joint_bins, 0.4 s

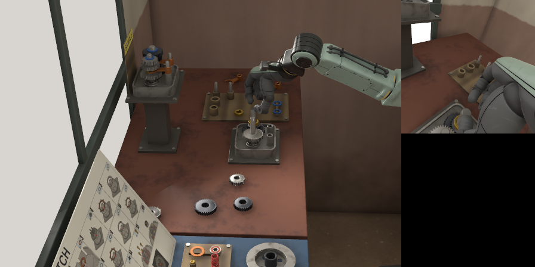R joints -21 -6 122 -27 -85 67, 530 94 118, 22 22 -95, 71 -70 0, 14, tips 22 33 129, 23 79 130, 8 53 89, -14 48 79. Torso joints 757. Base. Camera -75 1550 1079, 39 -74 -55, -90 -44 -5

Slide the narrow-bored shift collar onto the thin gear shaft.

148 141 142 146 115 74 44 128 125 128 127 131 128 128 128 128 128 128 129 128 128 128 128
